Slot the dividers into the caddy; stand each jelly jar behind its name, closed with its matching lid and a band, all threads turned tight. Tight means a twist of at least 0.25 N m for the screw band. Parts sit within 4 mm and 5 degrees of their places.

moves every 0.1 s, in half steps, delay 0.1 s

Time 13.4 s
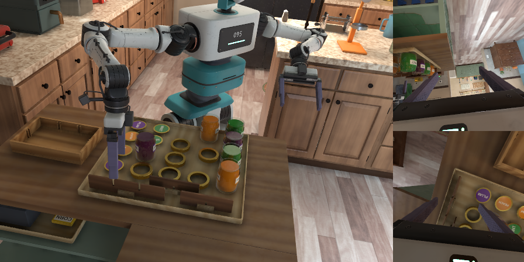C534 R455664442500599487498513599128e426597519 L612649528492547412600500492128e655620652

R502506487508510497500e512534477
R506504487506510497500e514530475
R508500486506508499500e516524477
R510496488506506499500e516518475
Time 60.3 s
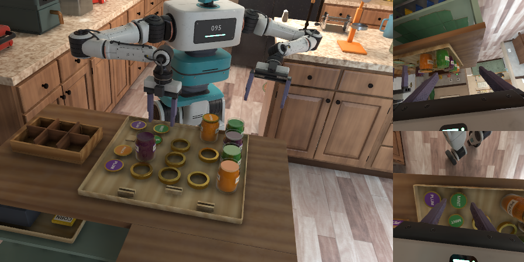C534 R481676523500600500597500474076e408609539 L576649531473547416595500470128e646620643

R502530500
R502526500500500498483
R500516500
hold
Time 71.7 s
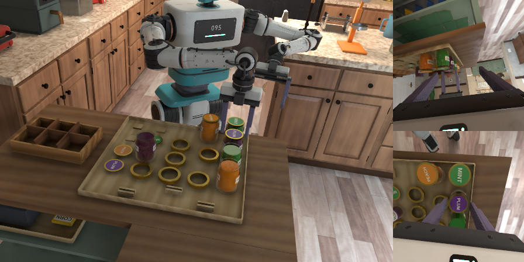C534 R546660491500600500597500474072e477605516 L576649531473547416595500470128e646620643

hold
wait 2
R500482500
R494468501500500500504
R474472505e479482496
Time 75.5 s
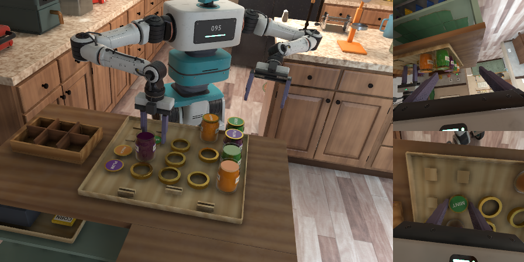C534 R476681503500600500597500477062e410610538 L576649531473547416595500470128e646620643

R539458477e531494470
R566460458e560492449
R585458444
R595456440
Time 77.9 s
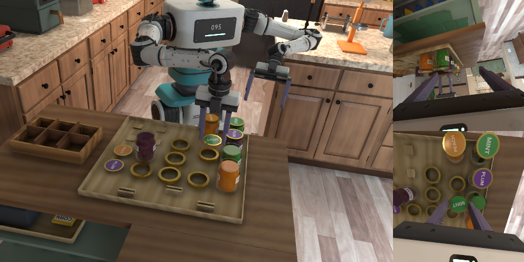C534 R532657472500600501597501478062e476602516 L576649531474547416595500470128e645619643

R561510487
R533512492
R511514496500500498510
R502512498500500498500
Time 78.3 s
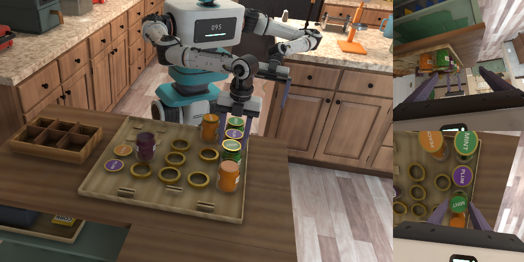C534 R543659470499600500598501479062e487602519 L577649531473547416595500470128e645619643

R500506500
hold
R500500500
hold
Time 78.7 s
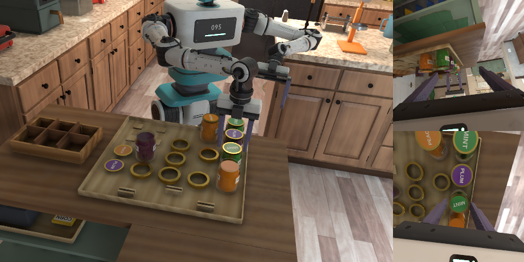C534 R543660469500600500598500479072e486602518 L576649531473547416595500470128e646619643

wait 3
R496484499500500500504
R489472496
R461482489
R427502480
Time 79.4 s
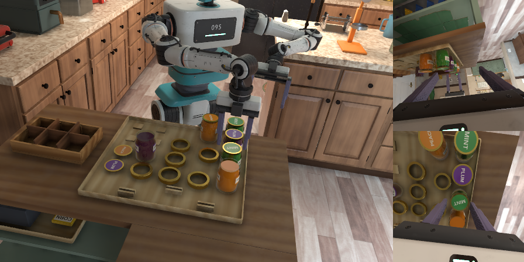C534 R541657469500600500598500479076e483601518 L577649531473547416595500470128e646619643

R400518473
R387524469e406512488
R383524470e406510496
R381524472e411512502
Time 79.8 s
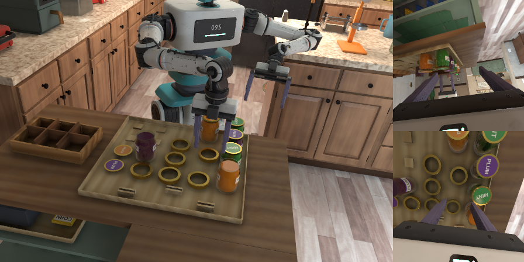C534 R518661463500600500598500479076e462604515 L576650531473547416595500470128e646620643

R378526477e412514508
R377524483500502500500e415512513
R377524492e412512520
R378526497e415512525
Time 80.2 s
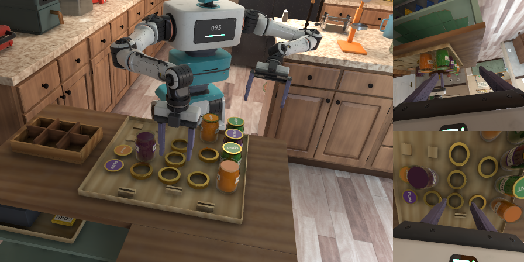C534 R491666458501600500598499478076e442607519 L576649531473547416595500470128e646620643

R377526506e418510529
R378524512e417504537
R383522517500502502500
R393520517
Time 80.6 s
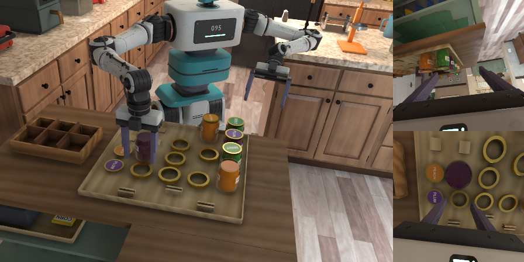C534 R463672460500600499598500478076e423609527 L576650531473547416595500470128e646620643

R421516512
R452510506
R478504502
hold
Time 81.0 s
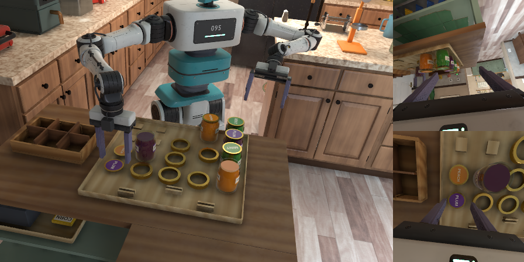C534 R448675463500600500598500478076e417609532 L577649531473547416595500470128e646620643

hold
hold
R500516502
R500530502
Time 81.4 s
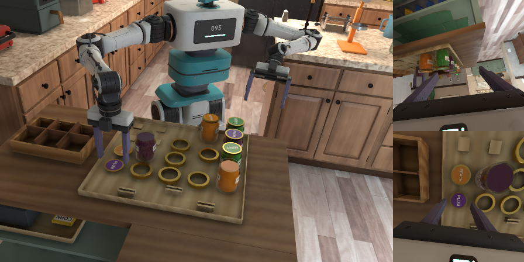C534 R448676463500600500597500478076e417609532 L577649531473547416595500470128e646620643

R498532502
R500524500500500500483
R500514500
R500506500
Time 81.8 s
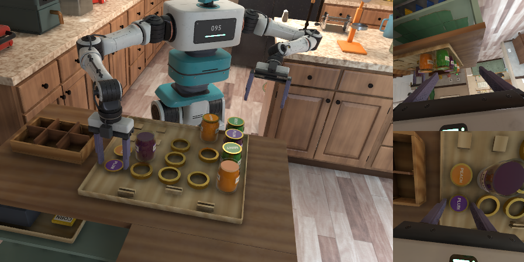C534 R448681463500600500597500478076e417611532 L576649531473547416595500470128e646620643

hold
hold
R500500500
hold
R500500500500500500496
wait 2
R500484500
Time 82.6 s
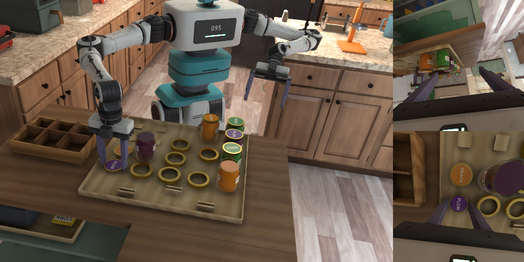C534 R448682463500600500597500478062e417611532 L576649531473547416595500470128e646620643

R500464500
R505434503
R514414512
R533412525
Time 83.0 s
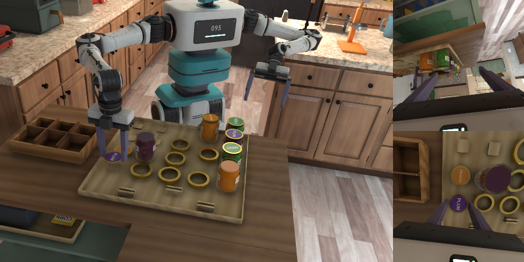C534 R449668464500600499597500478062e416608532 L576649531473547416595500470128e646620643

R547424536502500500500
R549446536
R542466531e504488499
R526492520e502488500
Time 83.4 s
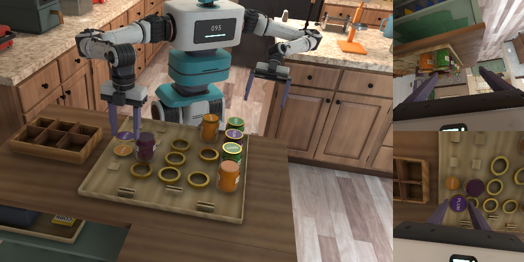C534 R459655472500600500597500478062e417605532 L577649531473547416595500470128e646620643

R512508508e498500500
R505510503
hold
hold
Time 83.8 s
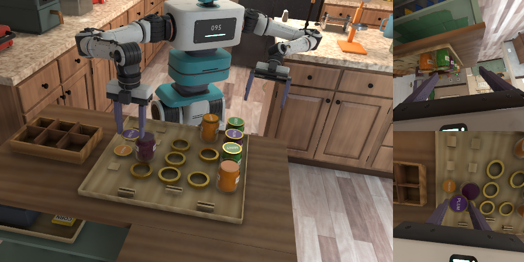C534 R461657473500600500597500478062e417605532 L576649531473547416595500470128e646619643

hold
R516500511500502500500
R534502522
R546504532500502500500
R547508534500504500500
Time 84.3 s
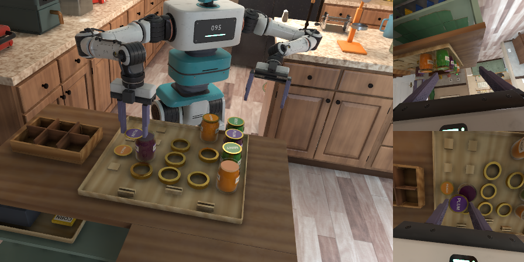C534 R466657476500600500597500477062e417605531 L576650531473547416595500470128e646620643

R531514523
R512516508502500500510
R502512500
R500506500
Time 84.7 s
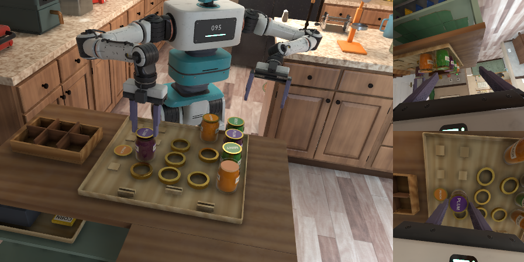C534 R471660480499600500597501475062e418606531 L576649531473547416595500470128e646620643

R500502500
hold
hold
hold
hold
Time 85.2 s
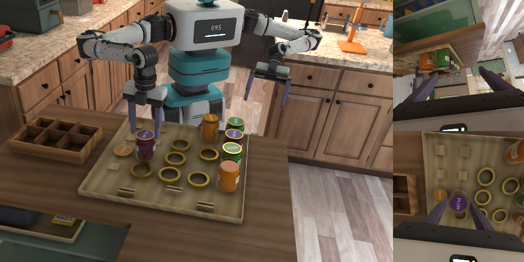C534 R471660480500600500597500475072e418606531 L576649531473547416595500470128e646620643

R496490501500504500504
R490480502500510500500
R472478505500528498500
R451482511500546500500
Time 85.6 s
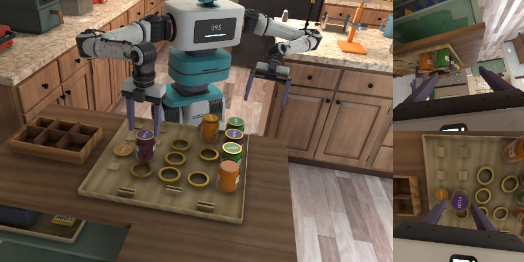C534 R468657481500600500594500465076e416606532 L577650531473547416595500470128e646620643

R435486514500560500500
R431492514500564500500
R441520513500556500500
R457550510500542500500
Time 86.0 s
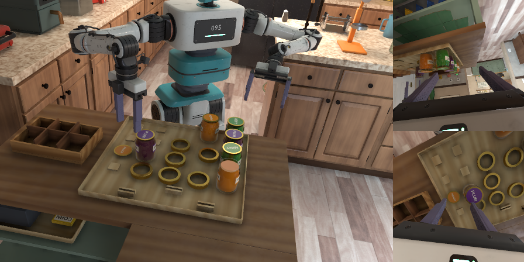C534 R454657484500600500569500427076e407606540 L576649531473547416595500470128e646619643

R476572504500522500500
R492580501
R500564500500502500500
R500538500
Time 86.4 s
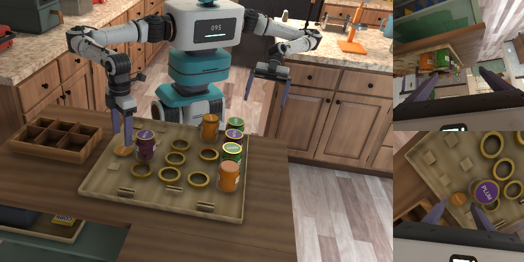C534 R451672484500600500560500420076e405608543 L577650531473547416595500470128e646619643

R500516500500500500500
R500504500
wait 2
R500500500
R500502500
R500516500
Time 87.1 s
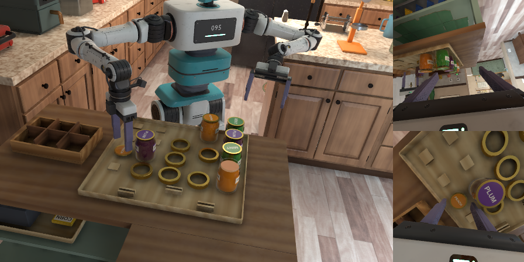C534 R451675484500600500560500420076e405608543 L576649531473547416595500470128e646620643

R500528500
R500530500
R500526500500500500482
R500514500
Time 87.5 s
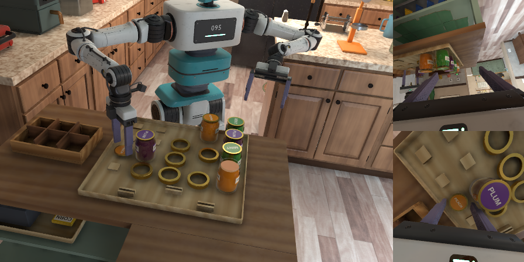C534 R451680484500600500560500420076e405609543 L576650531473547416595500470128e646620643

R500506500
hold
hold
hold
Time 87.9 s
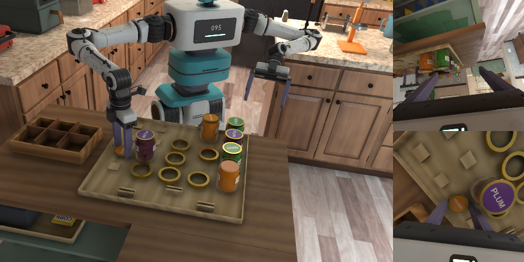C534 R451682484500600500560500420062e405609543 L576649531473547416595500470128e646620643

hold
hold
R500480500
R500456500
R500422500
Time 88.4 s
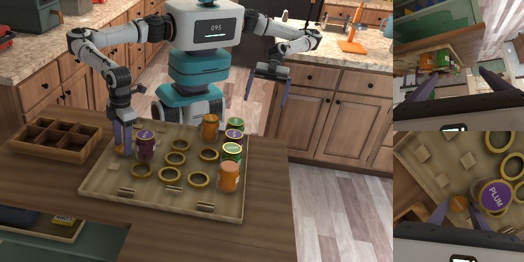C534 R451677484500600500560500420062e405608543 L576649531473547416595500470128e646620643

R502396500500498500500
R510392498500490502500e515482483 Le500500498
R521404492502478502500
R542436484502456500500
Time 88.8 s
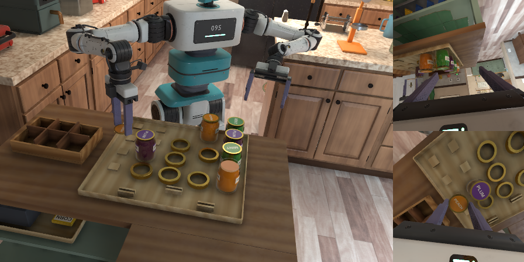C534 R453654484500600500567500426062e407605540 L576650531474547416595500470128e646620643

R559474479500434500500
R571500475498422500500
R574510472500420500500
R574514472500420500500
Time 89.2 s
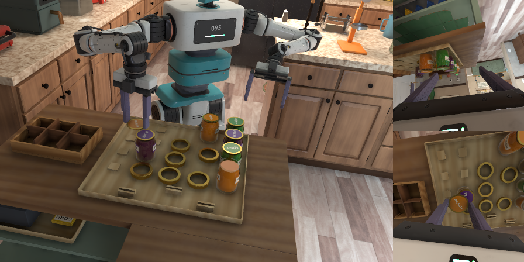C534 R468652478500600501596500473062e418604530 L577649531474547416595500470128e646620643

R575514474498418500500
R575512474498418500500e556496470
R574512472498418500500e561494469
R572510473500422498500e562498473
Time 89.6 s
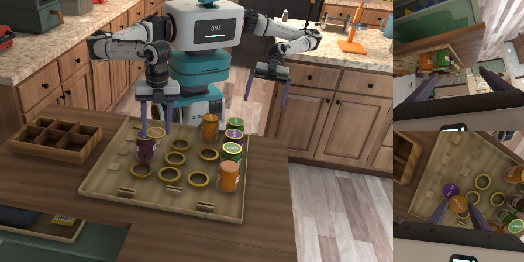C534 R485655472499600500593500536062e432604522 L577649531474547416595500470128e646620643

R565512478500428498500e557500478
R548508483498446498500
R528504489498468500500
R511502496500486500500
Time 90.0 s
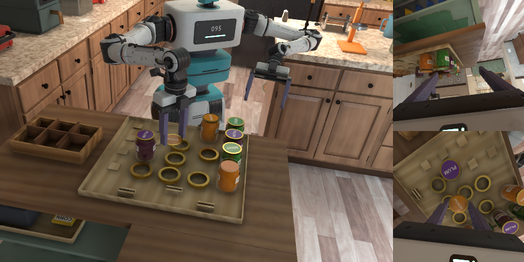C534 R496656468500600500571500570062e442604518 L577650531473547416595500470128e646620643

R502502500500496500500
R500500500
hold
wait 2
B505500505
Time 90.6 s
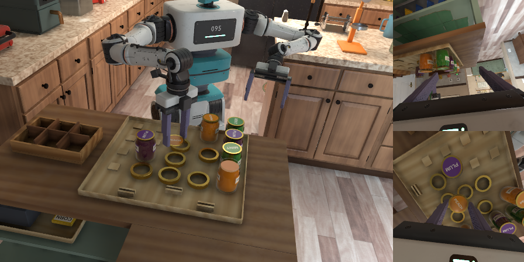C534 R496657468500600500570500572062e443604518 L577649531473547416595500470128e646620643

B517500519
R504502497 B530501535
L506504497 B535501541
B529501533
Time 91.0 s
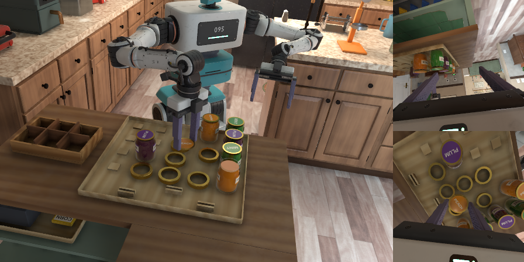C534 R513657460500600500564500577062e459604503 L588649528480547414597500477128e650620646

B515501516
R492496503 L494496503
hold
hold
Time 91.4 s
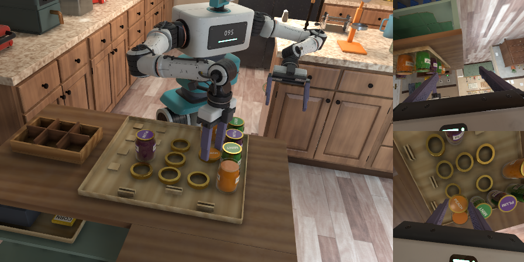C534 R524656455500600500561500579062e465604499 L596649527483547413598500481128e652620646

hold
hold
hold
R513500494
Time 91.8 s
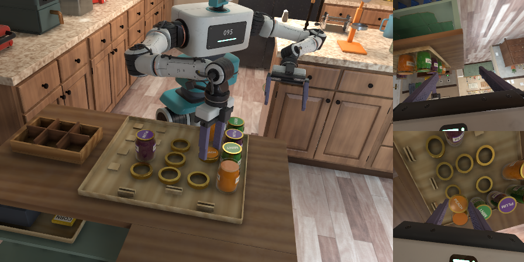C534 R524657455500600500561500579062e465604499 L596650527484547413598500481128e652620647

R530500486
R551500479
R564502472
R559506475
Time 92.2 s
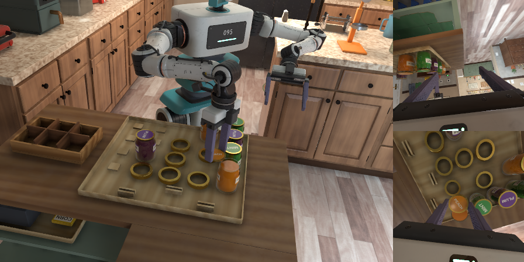C534 R532657452500600501561499579062e478603498 L596650527484547413598500482128e652620646

R541512480
R520514488
R506514497498498498510
R500510500
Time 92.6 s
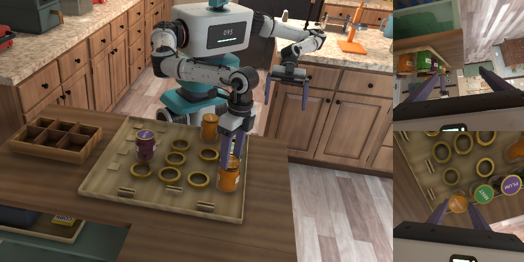C534 R539659448500600500561500579062e485604498 L596650527484547413598500482128e652620646

R500504500500500500500
hold
hold
R500500500
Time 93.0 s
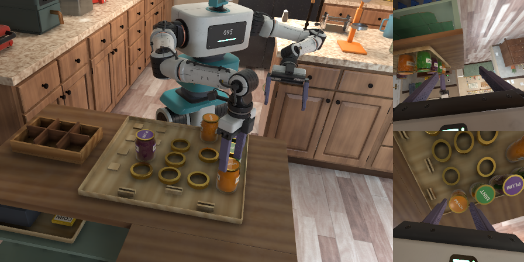C534 R539660448500600500560500580072e485604498 L596650527484547413598500481128e652620646

hold
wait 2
R498486500
R494474501500494500513
R474488505500476500500
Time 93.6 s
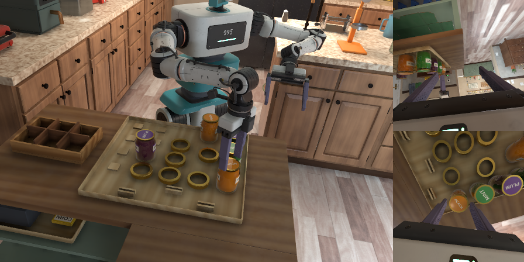C534 R539657448500600500559500581072e484603498 L596650527484547413598500482128e652620646

R452512506500458500500
R430532508500440500500e419514500
R421544512502428500500
R429550511502432500500
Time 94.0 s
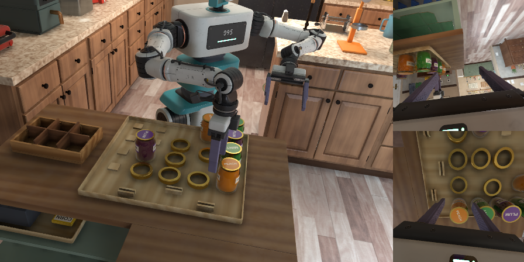C534 R525663450500600500519500598085e468606498 L596650527483547413598500481128e652620646

R445554508500448500500
R470550505500472500500
R490538502
R498522500500498500500
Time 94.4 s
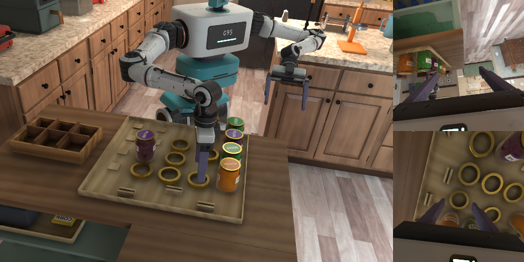C534 R517674452500600500494500600085e460611500 L596649527484547413598500482128e652620646

hold
hold
hold
R498518500
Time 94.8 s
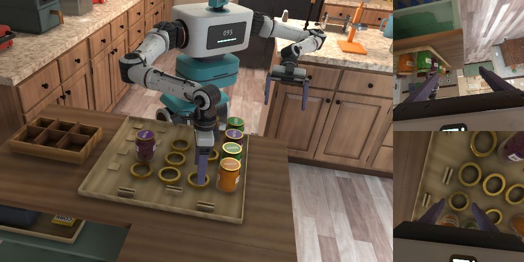C534 R517675452500600500493500600085e459611500 L596650527484547413598500482128e652620646

R496538503
R496538503
R498526500500500500478
R500512500
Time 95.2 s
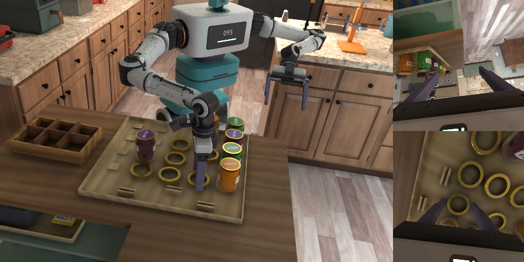C534 R516682452500600500493500600085e459614500 L596650527484547413598500481128e652620646

R502504502
hold
R500502500
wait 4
R500480500
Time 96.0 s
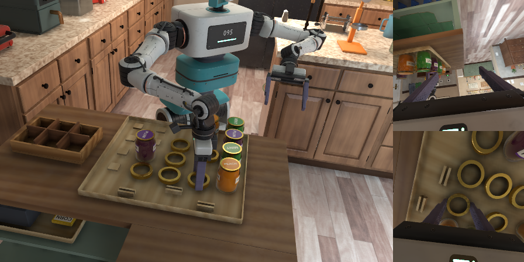C534 R517682452500600500493500600071e459614500 L596649527484547413598500482128e652620646

R500454500e500476498
R502418500
R502394500500494502500
R510400498502478502500
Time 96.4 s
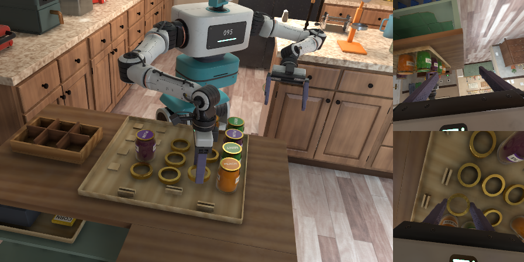C534 R517669452500600500493501600071e459608500 L596649527484547413598500481128e652620646

R518424497502458500500
R528458495500438500500
R532486494498422500500
R535500494500416500500e536490496
